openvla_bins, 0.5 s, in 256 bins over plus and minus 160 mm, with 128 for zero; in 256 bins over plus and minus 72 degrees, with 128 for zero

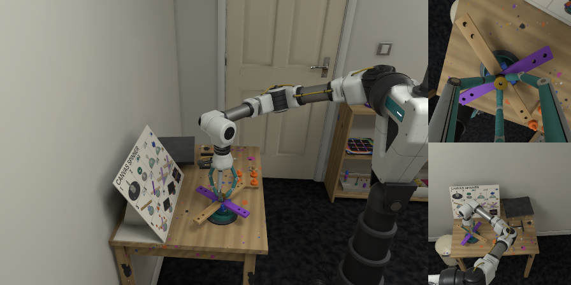R 30 209 1254, 1 87 49, 19 -49 85, 23, tips 0 -16 199, 17 9 199, -16 9 199. Base. Camera 900, 0 -87 -50

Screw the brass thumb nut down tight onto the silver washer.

127 127 129 129 219 180 12 128 129 128 128 128 128 127 128 128 128 128 128
